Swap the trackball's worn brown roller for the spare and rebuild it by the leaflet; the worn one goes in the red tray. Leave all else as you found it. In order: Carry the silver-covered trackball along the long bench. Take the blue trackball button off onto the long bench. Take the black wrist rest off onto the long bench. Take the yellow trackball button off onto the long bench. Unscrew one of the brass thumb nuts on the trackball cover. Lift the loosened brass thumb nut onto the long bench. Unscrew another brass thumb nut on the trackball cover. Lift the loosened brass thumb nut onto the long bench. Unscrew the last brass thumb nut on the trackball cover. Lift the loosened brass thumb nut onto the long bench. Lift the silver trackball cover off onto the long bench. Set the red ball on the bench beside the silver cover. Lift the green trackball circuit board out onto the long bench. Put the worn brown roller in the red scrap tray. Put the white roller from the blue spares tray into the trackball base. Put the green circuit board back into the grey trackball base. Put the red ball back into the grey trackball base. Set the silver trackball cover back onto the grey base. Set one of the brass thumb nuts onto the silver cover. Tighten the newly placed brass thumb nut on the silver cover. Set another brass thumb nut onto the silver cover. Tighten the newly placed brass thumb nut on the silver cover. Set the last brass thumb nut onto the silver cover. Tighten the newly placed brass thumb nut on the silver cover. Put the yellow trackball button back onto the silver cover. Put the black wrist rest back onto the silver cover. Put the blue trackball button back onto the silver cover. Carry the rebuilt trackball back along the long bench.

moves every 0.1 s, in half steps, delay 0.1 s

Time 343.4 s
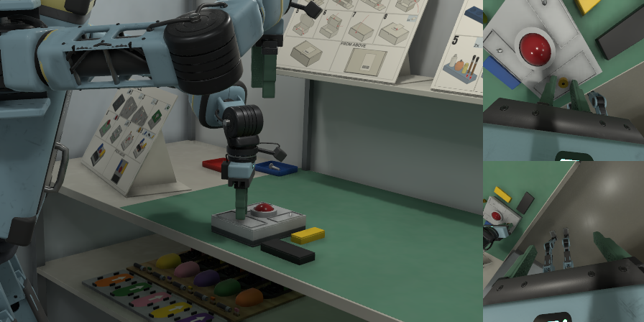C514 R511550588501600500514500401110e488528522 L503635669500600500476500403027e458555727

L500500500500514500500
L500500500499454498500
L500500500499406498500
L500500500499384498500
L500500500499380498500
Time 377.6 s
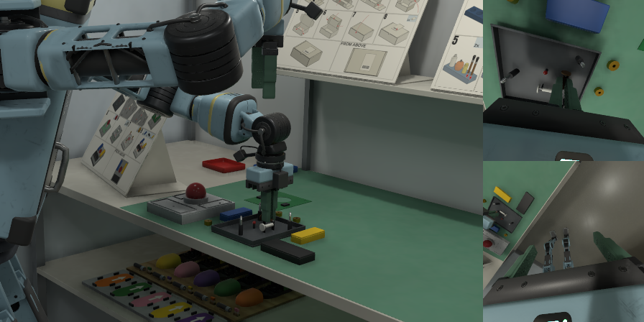C514 R511551588501600500514500401110e488528522 L519641685500600500574500568007e453574722

L502420505
L518430529
L532450556
L544462577
L551468589
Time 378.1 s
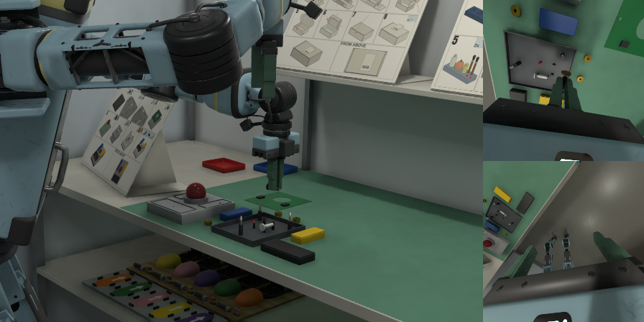C514 R511551588501600500514500401110e488528522 L524624694500600500574500568007e454566727

L545480580
L534496559
L519516533
L508528512
L501524502
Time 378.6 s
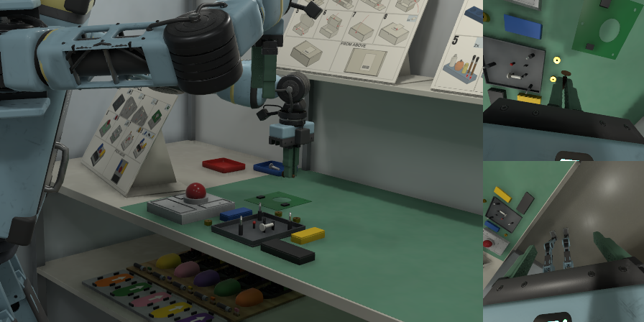C514 R511551588501600500514500401110e488528522 L533623710500600500574500568007e457561725

L500508500
hold
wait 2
B499503497
B498507492
B496512485
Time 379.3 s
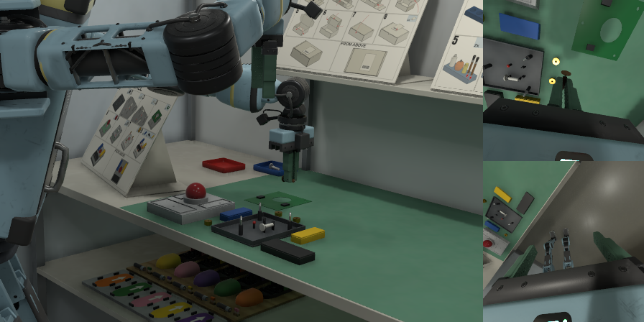C514 R511551588501600500513500401110e488528522 L533625710500600500574500567007e458562725

B494517479
B493522474
B492527470
B491530465
B490532461
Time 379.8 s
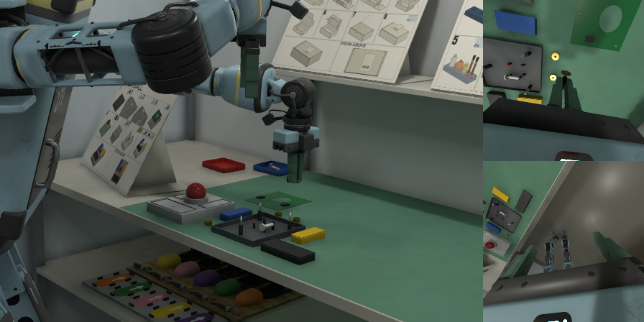C514 R504551588501600500505500400110e475528524 L536625707500600500579500561007e462562729

B489535459
B489536458
B489537457
B489537456
B489537457
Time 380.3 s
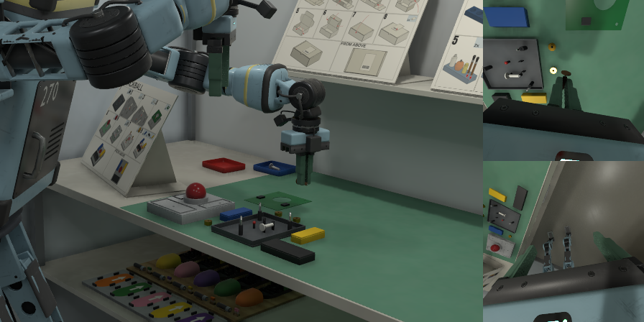C514 R491550590501600500489500401110e452528531 L541625703500600500588500548007e471562735

B489535459
B490533461
B491530464
B492526469
B493522474
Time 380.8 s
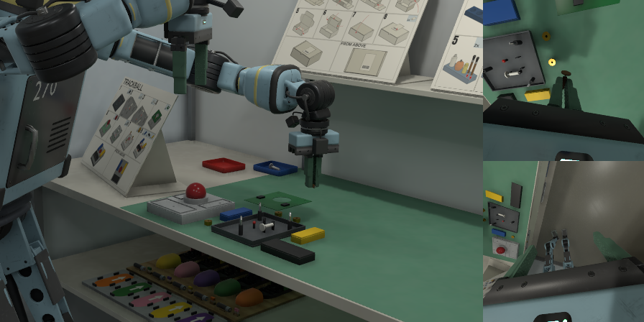C514 R478550594501600500474500403110e431528541 L545625698500600500594500534007e481562740

B494518478
B496513484
B497508490
hold
hold
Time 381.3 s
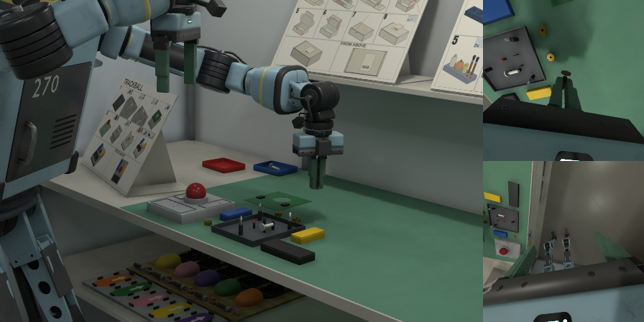C514 R473550596501600499467500405110e422528547 L547625695500600500596500527007e486562742

hold
L499480502
L494464508
L480460522500496500500
L461472543500494500500
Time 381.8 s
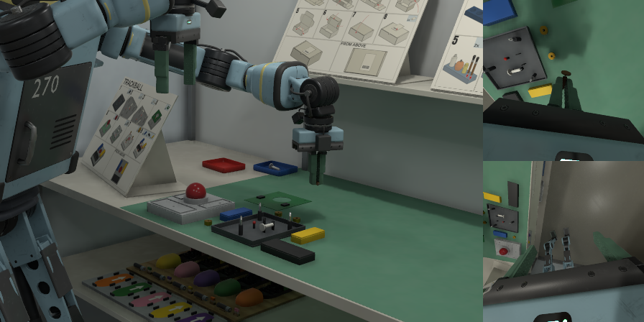C514 R473551596501600500467500406110e422528547 L546620696501600500596500527007e486560747

L442490564500492500500
L428506578499492502500
L420512584499490502500
L419512586500490503500
L419512586502490501500
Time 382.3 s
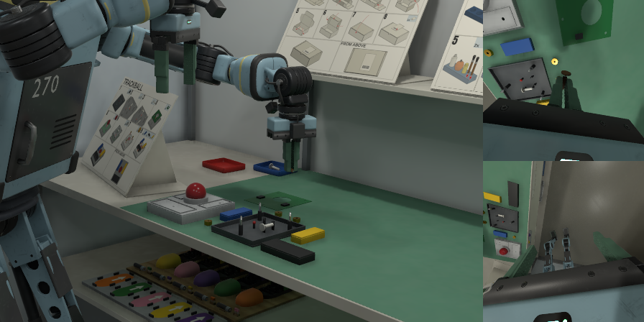C514 R473551596501600500467500406110e422528547 L530618712501600500594499534007e477560769

L420514584500490500500
L419514586499490502500
L420514587499490502500
L426512589499490502500
L431512593500490503500
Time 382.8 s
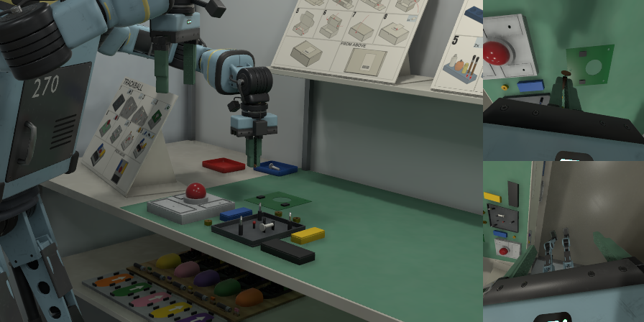C514 R472551596501600500467500406110e422528547 L508622735501600500590499543007e459553794

L440512601502490501500
L454514606500490500500
L470512612499490502500
L485512616500490500500
L495512616500490500500
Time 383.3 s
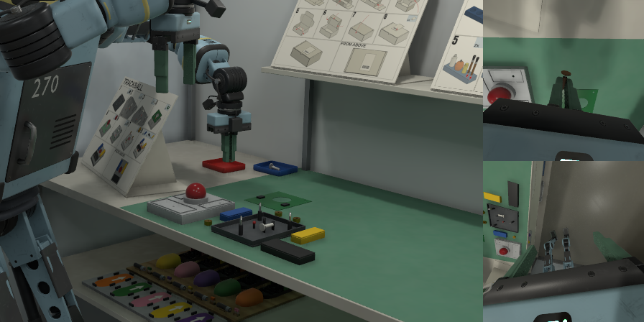C514 R472551596501600500467500406110e422528547 L494625763500600500586500551007e440536807

L502512617500490500500
L502512617502490501500
L502510617500490500500e483490505
L502512617500490500500
L503510618501490498500
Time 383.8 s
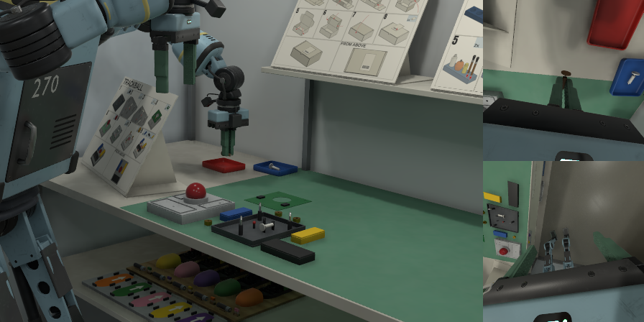C514 R472551596501600500467500406110e422528547 L493628795500600500580501559007e433528809

L502512617502490501500
L503512612500490500500
L502520594500492500500
L500524571
L499530540503498500500
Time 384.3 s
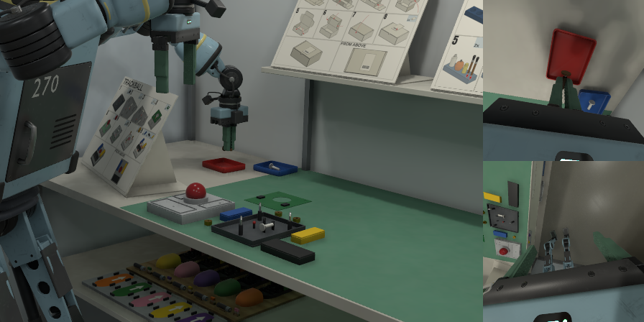C514 R472551596501600500467500406110e422528547 L494632825500600499575501567007e434531809

L502530514
L502522501
hold
L500502500
hold
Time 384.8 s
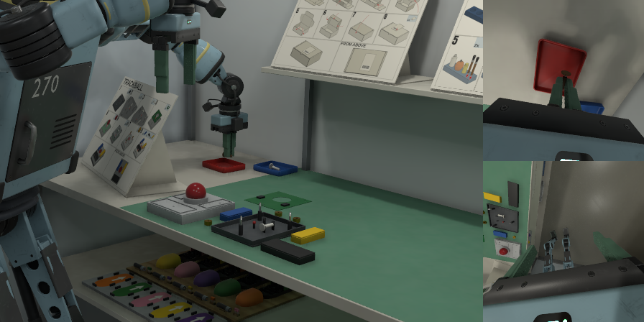C514 R472551596501600500467500406110e422528547 L494638831500600501574500567007e437535808

hold
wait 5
L498510499
L494520498
L490526497
L488524498
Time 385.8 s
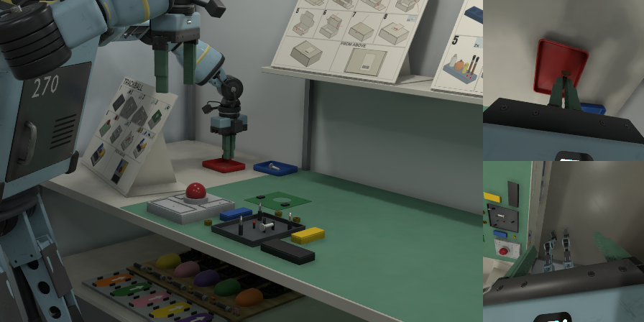C514 R472551596501600500467500406110e422528547 L493641830500600500574500567007e438537808

L494522498
L498516499
L500508500
L500504500
hold
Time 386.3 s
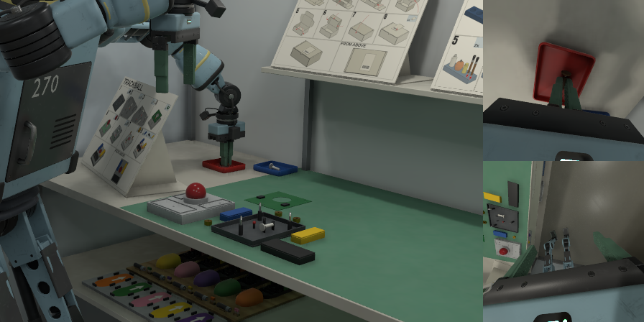C514 R472551596501600500467500406110e422528547 L492645830500600501574500567007e439538807

hold
L500500500
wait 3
L500502500500500500513
hold
hold
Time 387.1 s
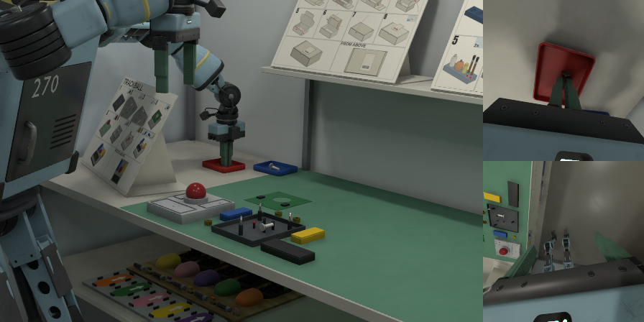C514 R472551596501600500467500406110e422528547 L492645830500600501574500567015e439538807

hold
L500492500
L500474500
L508460499
L522454497500498497500
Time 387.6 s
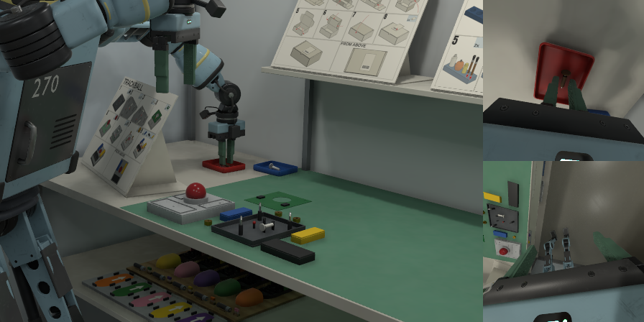C514 R473551596501600499467500406110e422528547 L492643830500600501574500567020e438537808

L547462492501496493500
L580480487504492488500
L603498483507488485500
L616504480507488482500
L612502482507488482500
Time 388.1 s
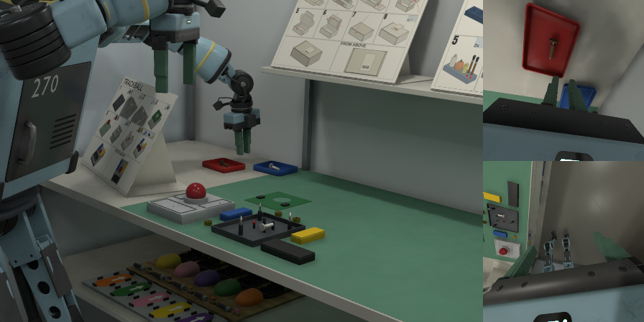C514 R472551596501600499467500406110e422528547 L508635827508600503570492571020e441539806

L594502485507490485500
L567504490506492489500
L538510494505496494500
L514514498
L503512500
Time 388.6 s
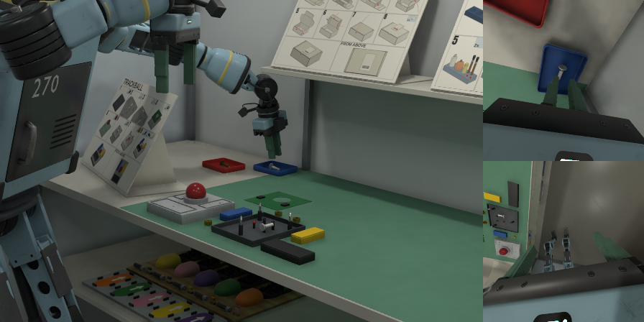C514 R473551596501600499467500406110e422528547 L530637824518598509562481576020e452551799

L500506500
hold
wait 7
L499502502
hold
L498500499
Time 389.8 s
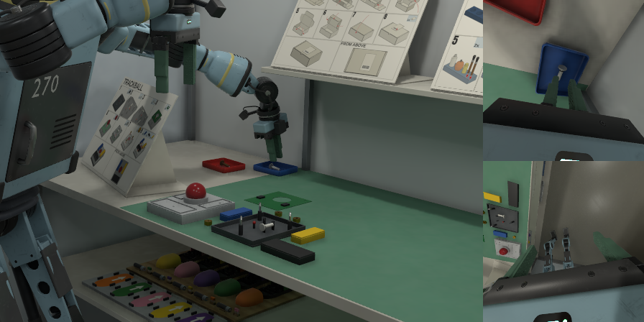C514 R472551596501600500467500406110e422528547 L530638824519598510562480576020e453552798

hold
L500500500
L500508497500504500500
L499518494500510500500
L498524496500508500500
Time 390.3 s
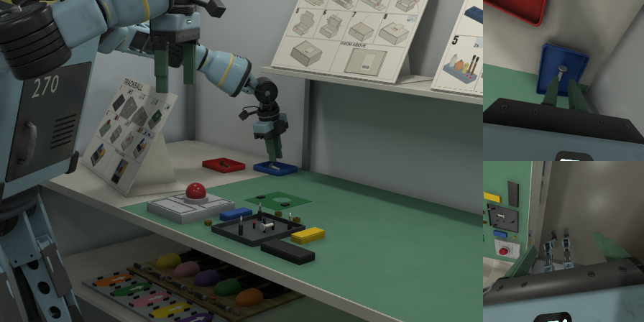C514 R472551596501600500467500406110e422528547 L530639823519598509564480574020e453552798

L500526497
L501524498
L501520498500500500481
L500512500
hold
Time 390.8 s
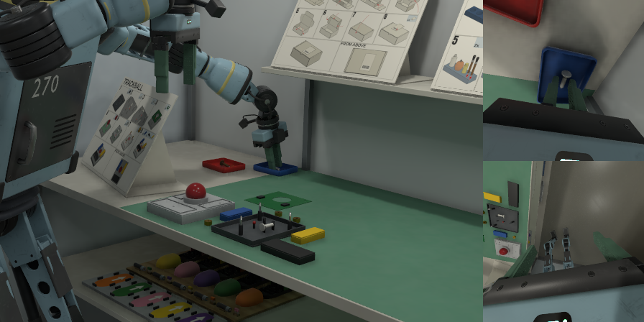C514 R472551596501600500467500406110e422528547 L530645823520598509566480573013e454556796

hold
L499500502
L499486502
L500466500
L495460496500502500500
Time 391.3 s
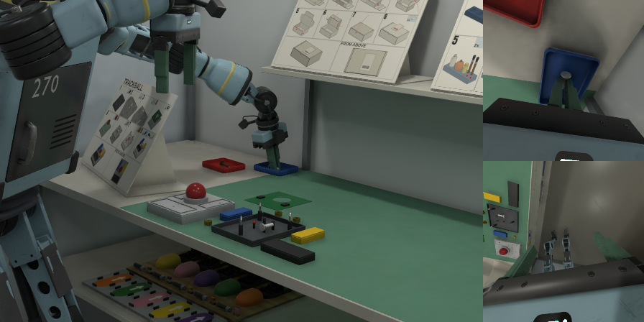C514 R473551596501600500467500406110e422528547 L530643823519598509566480572007e453553797

L486468489
L467476471499506502500
L442480451498510503500
L422480438496512505500
L412478427498514506500
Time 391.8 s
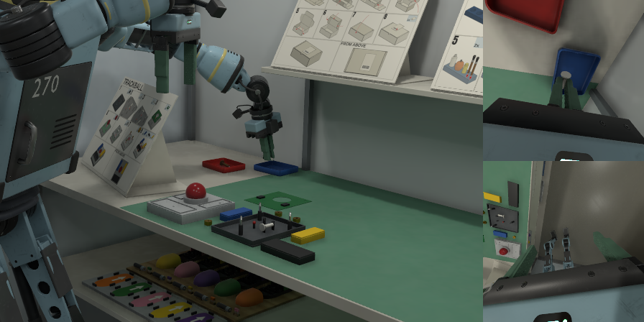C514 R473551596501600500467500406110e422528547 L523636817519598508569481570007e445544804

L407476424498514506500
L406478422497514508500e451444517
L407478421497516508500
L410476418497516508500
L425476412498516509500
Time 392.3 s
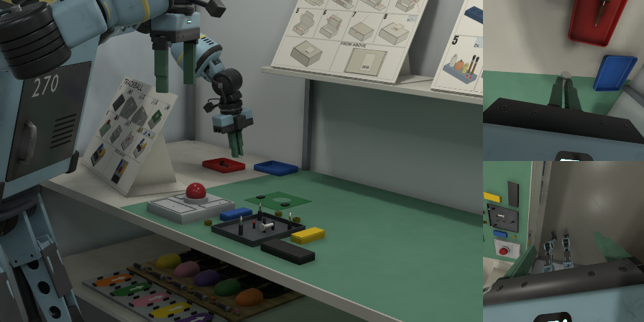C514 R472550596501600499467500406110e422527547 L496629794514599503580486559007e429524810

L452472403498518509500
L497470398498518509500
L540470399499518507500
L569474407499516507500
L583476415499516507500
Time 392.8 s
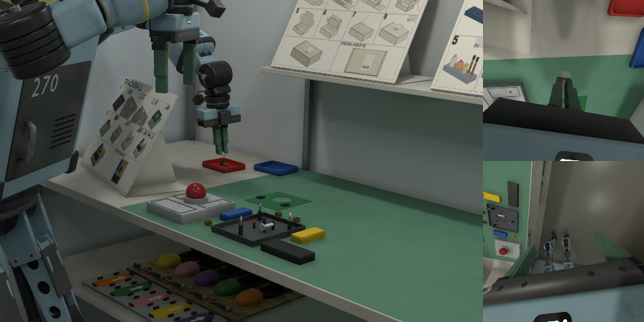C514 R472551596501600499467500406110e422527547 L491622770508600501588492546007e433527809

L586476420499514504500
L586476420499514504500
L588476422501514506500e587566439
L585476422502514504500
L574486433502512504500
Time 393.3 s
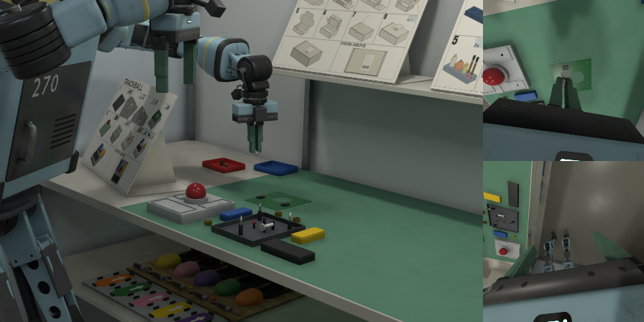C514 R472551596501600499467500406110e422528547 L517615746502600499595499532007e459551794

L555498450500508503500
L534516471
L514530488500502500500
L502526497
hold
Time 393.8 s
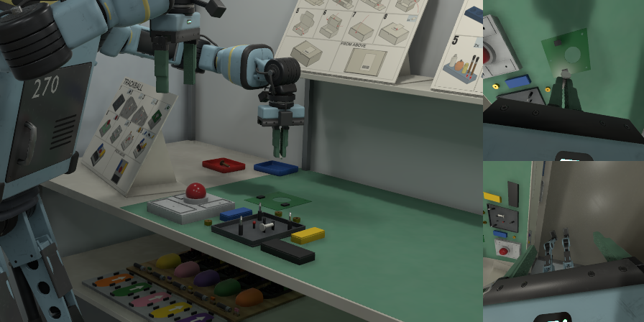C514 R472551596501600499467500406110e422528547 L527618737499600500596501527007e467556785

hold
hold
hold
Le502488501
Le505476504
Le505470504
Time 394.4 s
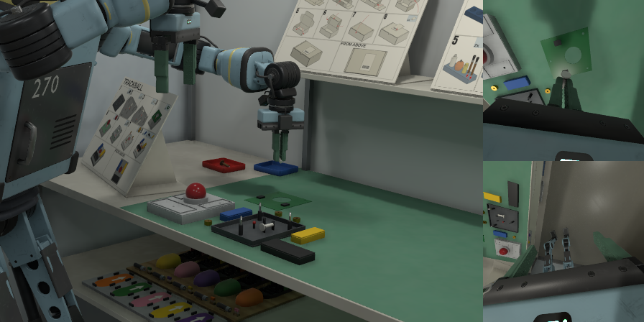C514 R472551596501600499467500406110e422528547 L527618736500600500596500527007e467555785

Le506472502
Le506470502
Le506474499
Le506474499
Le506472499
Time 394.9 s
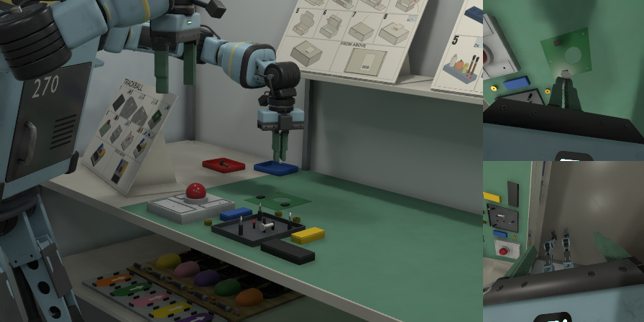C514 R472551596501600499467500406110e422528547 L527618737500600500596501527007e469548785

Le507474498
Le508474496
Le505474497
Le507474495
L501498498e507474495
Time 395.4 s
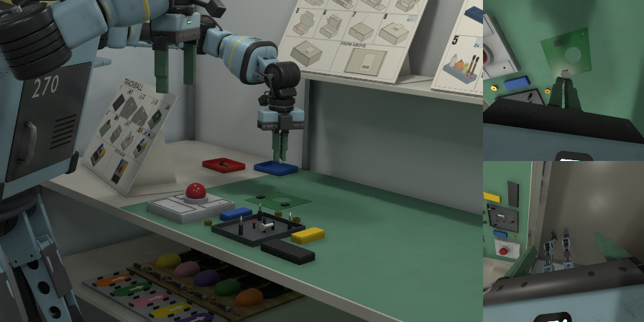C514 R472551596501600500467500406110e422528547 L527618737499600500596501527007e471541785

Le507484495
hold
hold
hold
hold
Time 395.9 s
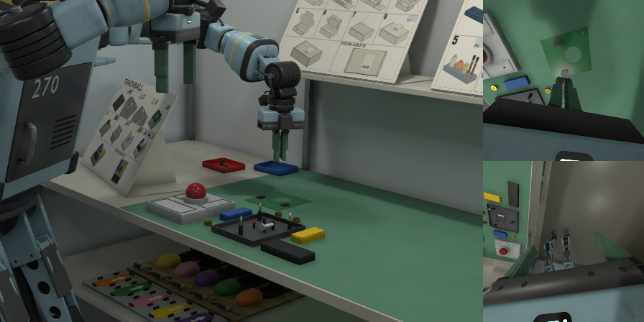C514 R472551596501600500467500406110e422528547 L527618737500600500596500527007e472537784

hold
B501498503
B503493508
B505488514
B508483520
B510478526
B512474531
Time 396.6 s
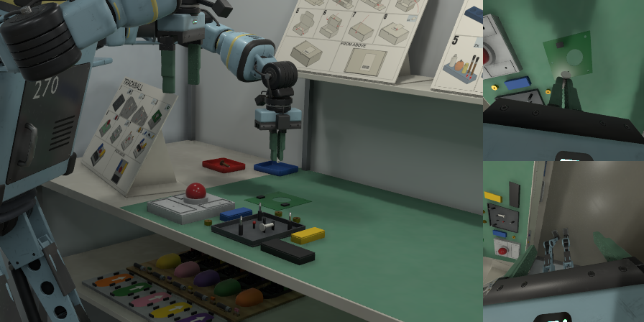C514 R477550594501600499472500404110e430528542 L524618737500600500595500532007e466537781

B513471535
B514468539
B516466542
B517465543
B517464544
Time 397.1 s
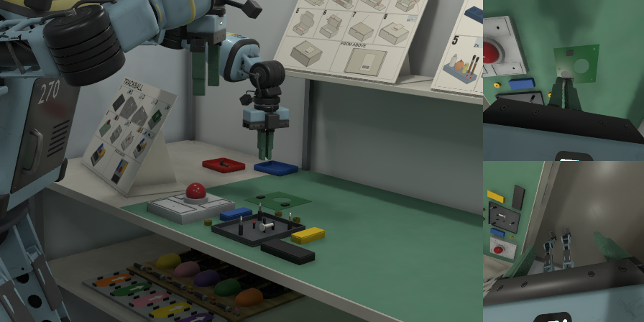C514 R488550591501600500484500401110e447528534 L517618739500600500590500543007e454537775

B517464544
B517465543
B516467541
B514469538
B513472535
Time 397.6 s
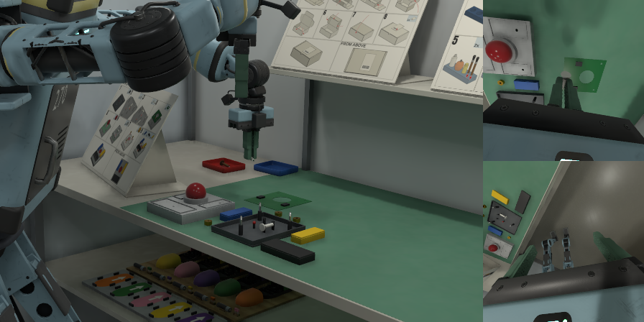C514 R505551588501600500502500400110e476528524 L507618739500600500581500559007e437537763

B511475530
B509479525
B507484520
B505489514
B503494508
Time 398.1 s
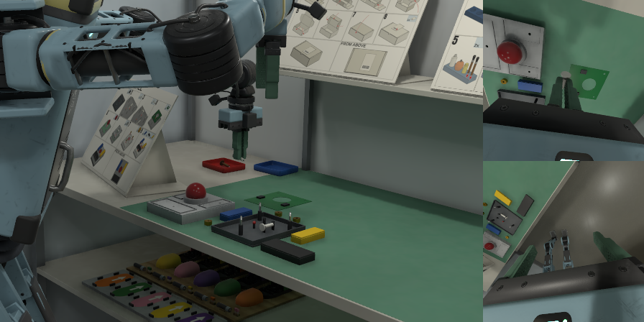C514 R514551588501600500512500401110e490528522 L501618738500600500575500566007e430537756

hold
hold
hold
hold
hold
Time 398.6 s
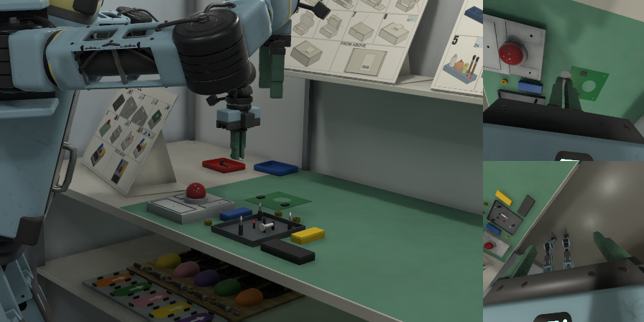C514 R514551589501600500513500401110e491528522 L500618739500600500574500567007e430537756

L509502481499500498500
L516506457496500495500
L526512428493500494500
L537516404490500492500
L543516389489500490500
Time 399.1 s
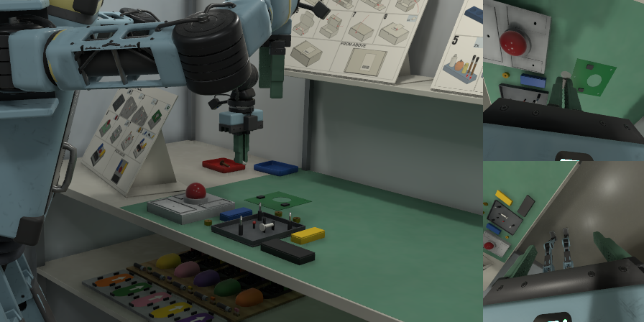C514 R514551589501600500513500401110e491528522 L504619730502600497574501567007e433538754

L544518387490498489500e554510468
L544518385490498487500e556510463
L543516388488500488500
L538514401489500490500
L529520420492500493500
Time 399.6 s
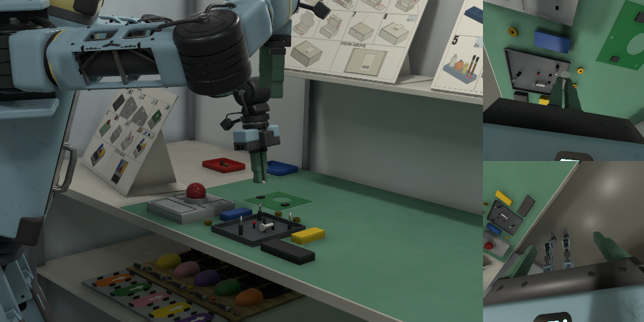C514 R514550588501600500513500401110e491528522 L516624699512598487574500568007e448542745

L518536454496500495500
L507554481497500497500
L500552496
L500538500
L501522502
